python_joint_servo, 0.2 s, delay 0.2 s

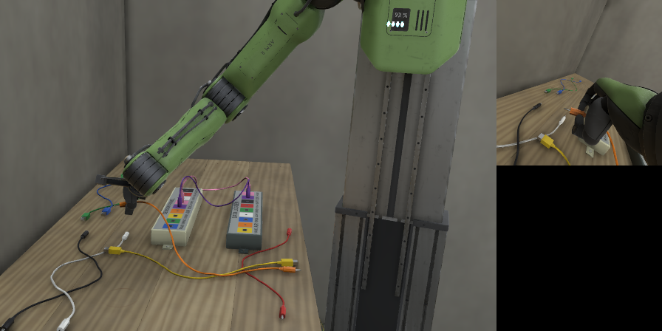R joints -12 40 77 -113 146, 170 -574 122, -25 -35 -90, -83 -41 39, 1, tips 17 35 106, 19 57 107, 7 45 62, -10 43 56. Torso joints 934. Base. Camera 1106 58 543, -91 -33 -27, -35 93 4
arm.servo_j([-0.203, 0.707, 1.345, -1.968, 2.547])
arm.gripper.move(0.001)
arm.move_thumb(0.017, 0.035, 0.106)
arm.move_index(0.019, 0.057, 0.107)
arm.move_middle(0.007, 0.045, 0.062)
arm.move_ring(-0.010, 0.043, 0.056)
torso.move(0.934)
base.move(0.000, 0.000, 0.000)

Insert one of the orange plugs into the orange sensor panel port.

arm.servo_j([-0.427, 0.799, 1.556, -1.984, 2.259])
arm.gripper.move(0.000)
arm.move_thumb(0.021, 0.054, 0.095)
arm.move_index(0.023, 0.040, 0.096)
